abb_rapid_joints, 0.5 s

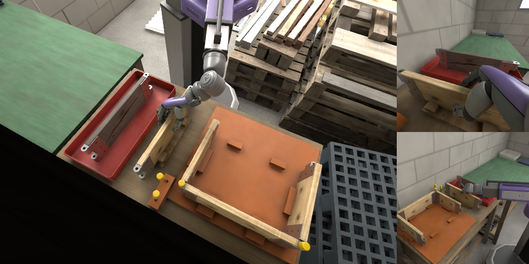R joints 47 80 81 -50 -70 136, 377 -563 100, 23 -53 -82, -92 -39 0, 43, tips 15 18 122, 21 76 123, 4 77 123, -13 77 120, -27 79 107. Torso joints 669. Base. Camera 716 -732 745, -33 33 -88, 65 76 3
MoveAbsJ [46.7,79.5,80.9,-50.4,-70.0,136.4], vmax, fine, tool0;
g_MoveTo 43.3;
Set_thumb [14.8,18.4,121.7];
Set_index [21.2,76.4,122.9];
Set_middle [3.8,76.9,122.6];
Set_ring [-12.5,77.1,119.8];
Set_little [-27.0,78.8,107.0];
Set_torso [669.1];
Set_base [0.0,0.0,0.0];

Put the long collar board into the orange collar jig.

g_MoveTo 28.8;
Set_thumb [14.9,26.2,121.7];
Set_index [21.2,69.1,122.9];
Set_middle [3.9,68.8,122.6];
Set_ring [-12.5,66.1,119.8];
Set_little [-27.7,70.3,107.4];
Set_base [0.1,0.0,0.0];
